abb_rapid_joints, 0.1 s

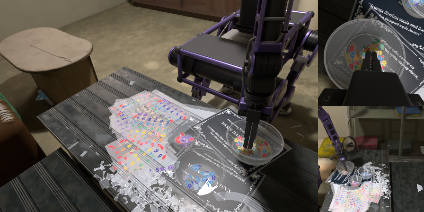R joints -33 89 -2 75 -2 4 16, 486 273 26, 20 7 -98, 32 -95 -1, 1. Torso joints 41. Camera 939 436 568, -49 -59 -64, -69 71 -12
MoveAbsJ [-33.1,89.2,-2.5,75.1,-1.7,3.9,16.1], vmax, fine, tool0;
g_MoveTo 1.3;
Set_torso [40.9];

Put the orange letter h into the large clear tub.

MoveAbsJ [-33.0,89.1,-2.4,75.2,-1.8,3.8,16.1], vmax, fine, tool0;
g_MoveTo 0.0;
